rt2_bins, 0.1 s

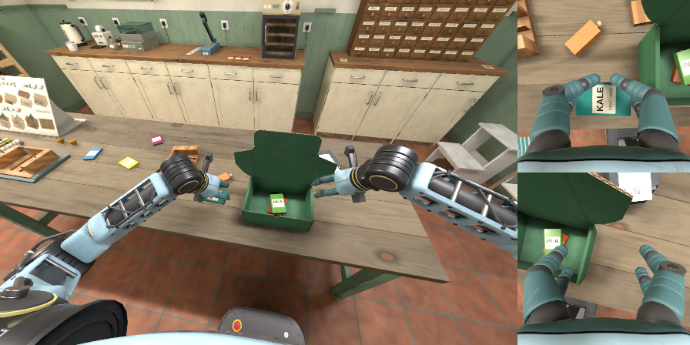R 489 -174 170, 46 11 -88, 23 -97 0, 97, tips 19 -57 132, 19 56 131, -19 57 131, -19 -57 131. L 462 209 123, 48 -2 -88, -7 -100 -1, 12, tips 19 16 128, 19 -12 127, -19 -48 131, -19 48 131. Base. Camera 132 12 596, 67 10 -74, 14 -99 0

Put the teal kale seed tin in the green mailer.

0 128 128 128 128 128 128 33 128 128 128 128 128 128 128 128 128 128 128 128 129 108 130 128 128 124 229 128 128 128 128 128 128 128 128 128 128 128 128 128 128 128
